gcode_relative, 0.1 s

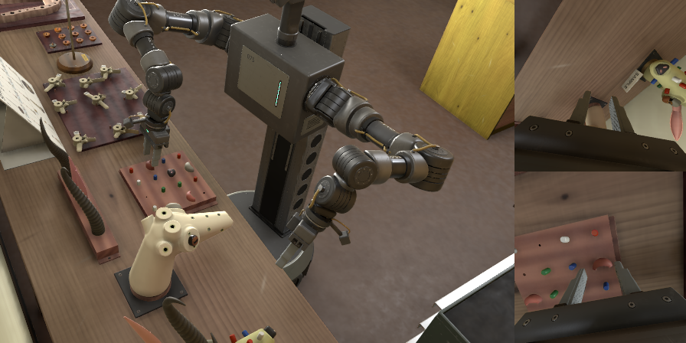R 502 -93 67, 15 0 -99, -16 -99 -2, 51. L 532 512 204, 50 -9 -86, 82 35 45, 34. Base. Camera 1166 901 1162, -56 -46 -68, -72 68 13

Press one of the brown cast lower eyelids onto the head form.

T1 G91 G1 X-0.5 Y-0.6 Z-1.4
